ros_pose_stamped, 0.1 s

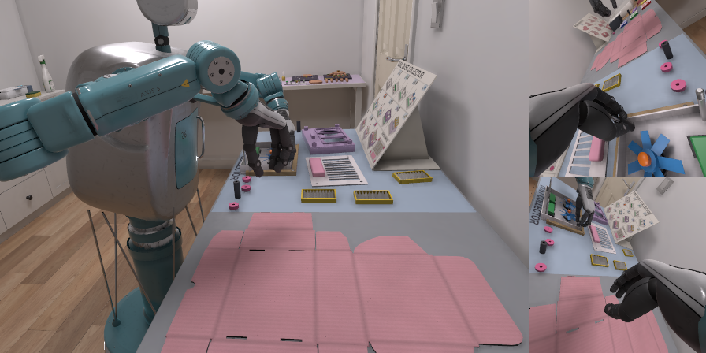R 429 -334 167, 0 0 -100, 70 72 0, 22, tips 15 28 124, 24 65 125, 7 65 125. L 431 47 48, 1 -3 -100, -51 86 -4, 7, tips 16 -35 124, 24 -57 126, 6 -59 125. Base. Camera 513 -970 418, -13 91 -39, 99 11 -6
right_pose: {position: {x: 0.4289, y: -0.3340, z: 0.1674}, orientation: {x: -0.376, y: -0.927, z: 0.002, w: 0.000}}
right_gripper: {position: 0.0222}
right_thumb: {thumb_x: 0.0154, thumb_y: 0.0281, thumb_z: 0.1242}
right_index: {index_x: 0.0236, index_y: 0.0655, index_z: 0.1253}
right_middle: {middle_x: 0.0065, middle_y: 0.0650, middle_z: 0.1254}
left_pose: {position: {x: 0.4311, y: 0.0465, z: 0.0481}, orientation: {x: -0.264, y: 0.964, z: -0.018, w: 0.003}}
left_gripper: {position: 0.0073}
left_thumb: {thumb_x: 0.0156, thumb_y: -0.0354, thumb_z: 0.1244}
left_index: {index_x: 0.0243, index_y: -0.0569, index_z: 0.1256}
left_middle: {middle_x: 0.0063, middle_y: -0.0585, middle_z: 0.1254}
base: {forward: 0.0000, left: 0.0000, turn_left: 0.000}

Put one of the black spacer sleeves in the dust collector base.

right_gripper: {position: 0.0223}
right_thumb: {thumb_x: 0.0151, thumb_y: 0.0281, thumb_z: 0.1239}
right_index: {index_x: 0.0236, index_y: 0.0654, index_z: 0.1253}
right_middle: {middle_x: 0.0065, middle_y: 0.0655, middle_z: 0.1255}
left_pose: {position: {x: 0.4311, y: 0.0465, z: 0.0491}, orientation: {x: -0.264, y: 0.964, z: -0.018, w: 0.003}}
left_gripper: {position: 0.0054}
left_thumb: {thumb_x: 0.0147, thumb_y: -0.0354, thumb_z: 0.1244}
left_index: {index_x: 0.0243, index_y: -0.0559, index_z: 0.1256}
left_middle: {middle_x: 0.0063, middle_y: -0.0595, middle_z: 0.1254}
base: {forward: -0.0001, left: -0.0002, turn_left: 0.000}
